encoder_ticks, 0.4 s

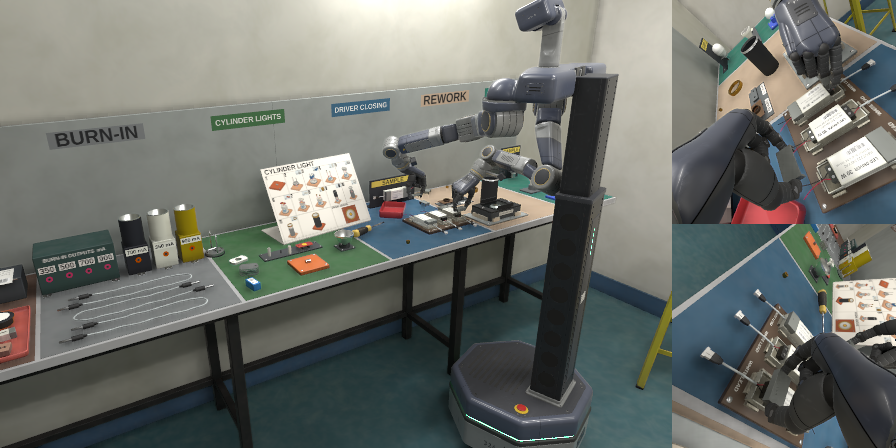R joints 68 -35 -51 116 11 -82 -99, 343 -84 67, 23 -9 -97, 37 93 0, 25, tips 16 19 124, 16 72 125, 7 45 63, -10 43 56, -22 42 51. L joints -42 75 100 57 -53 -97 -130, 500 4 116, 0 -1 -100, 34 94 -1, 24, tips 15 -19 124, 15 -73 125, 7 -45 63, -10 -43 56, -22 -42 51. Torso joints 662. Base. Camera -512 1675 733, 61 -70 -36, -76 -65 -3
2822,1646,1471,3370,2176,1120,917,25,16,19,124,16,72,125,7,45,63,-10,43,56,-22,42,51,1567,2897,3186,2702,1447,942,569,24,15,-19,124,15,-73,125,7,-45,63,-10,-43,56,-22,-42,51,662,0,0,2048

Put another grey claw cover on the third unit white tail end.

2824,1646,1476,3364,2181,1122,910,9,16,37,120,18,55,121,7,44,63,-11,44,55,-21,41,52,1567,2897,3186,2702,1447,942,569,9,15,-36,121,17,-57,122,7,-44,63,-10,-42,56,-22,-41,51,662,0,0,2048
